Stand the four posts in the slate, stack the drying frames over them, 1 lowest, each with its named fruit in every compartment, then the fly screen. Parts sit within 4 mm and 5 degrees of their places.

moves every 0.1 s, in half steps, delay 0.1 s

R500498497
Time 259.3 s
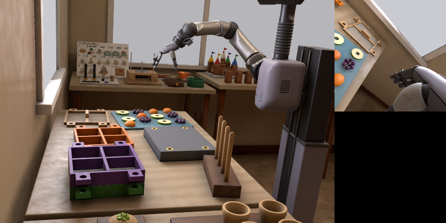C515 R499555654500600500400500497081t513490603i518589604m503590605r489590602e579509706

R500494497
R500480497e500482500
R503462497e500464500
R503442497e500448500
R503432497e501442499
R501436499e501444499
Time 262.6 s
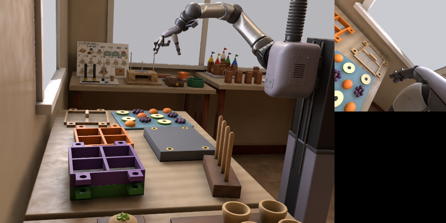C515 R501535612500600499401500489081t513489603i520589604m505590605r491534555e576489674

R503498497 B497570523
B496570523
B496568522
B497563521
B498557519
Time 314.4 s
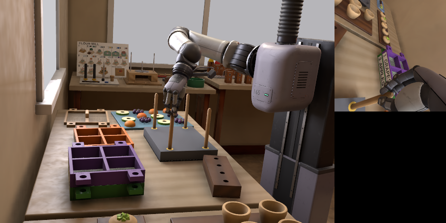C515 R507570507495600498454496412004t513531604i520546605m504549605r492536547e512518603

R500496497t500498500i500503500m500503500
R500488497t500497500i500504500m500504500
R497474494t500501500i499500500m500499500
R489452485t500494500i500508500m500505500r500499501
R478436474t500487500i500515500m500512500r500499504e495478480
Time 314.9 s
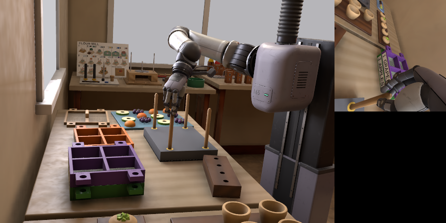C515 R506566507495600498454496411009t513529604i520549605m504552605r492536547e512517603

R461442455t500486500m501512500e486480461
R445464437501500499500r500499505
R430498424r500499504
R421526415500502497500r500499504
R417542410500502497500
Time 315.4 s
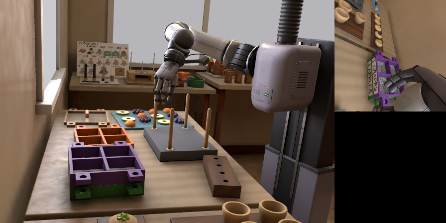C515 R497560496496600499454497411036t513515604i520564605m505564605r492534553e508514591

R417552410e473522403
R416554409501500499500e477530399
R419556409e482540395
R417554407501500499500
R419554409
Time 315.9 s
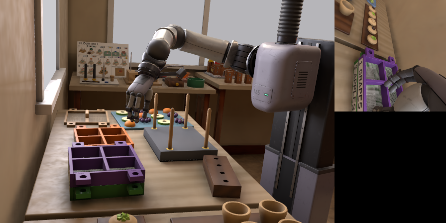C515 R480570478499600500453499412037t513515604i520564605m505564605r492534555e503519570

R420552413499502499500
R427548421
R443538438
R459526456500500500500
R478514476
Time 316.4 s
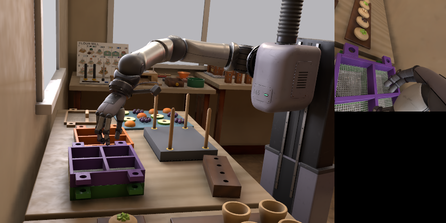C515 R465580462500600500453500412037t513515604i520564605m505564605r492534555e505528549

hold
hold
R501500499
hold
hold
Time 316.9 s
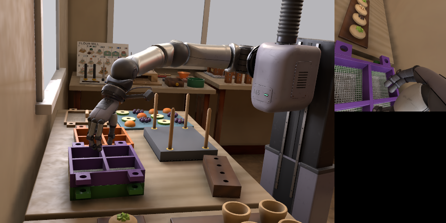C515 R462581460500600500453500412037t513515604i520564605m505564605r492534555e506529547

hold
R503504500
R503514500
R503530500
R503544500
R503550500e502530496
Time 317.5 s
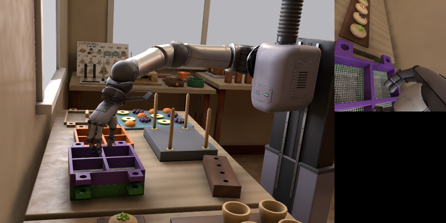C515 R463585460500600500453500412037t513515604i520564605m505564605r492534555e506531546

R503548500t500504500i500496500m500496500e502534496
R503536500t500505500i500495500m500495500e501528499
R503524500e501518499
Rt500504500i500495500m500495500e500508497
Rt500504500i500495500m500495500
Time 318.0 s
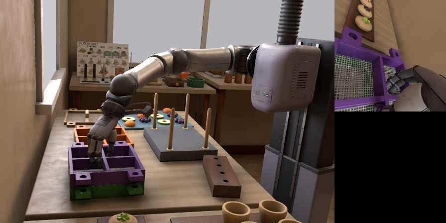C515 R463593460500600500453500412028t513519604i520559605m505559605r492534555e507536546

Ri500495500m500495500
Rt500504500i500495500m500495500
Rt500501500i500499500m500499500
Rt500506498i499498499m500499499r500500499
Rt501511497i499497498m500497498r500500497
Rt501508498i499497499m500498499
Rt500507499i500497500m500496499
Ri500497500r500500498
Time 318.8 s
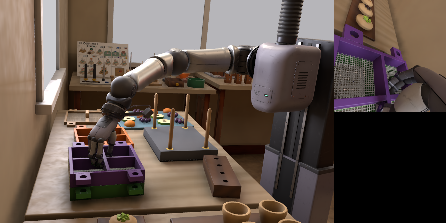C515 R463593460500600500453500412019t513523604i519554605m505555605r492534552e507536546

Rr500500498
Rr500500498
R501498501
Rr500500498
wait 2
R503492500
R503484500r500501499
R503472500
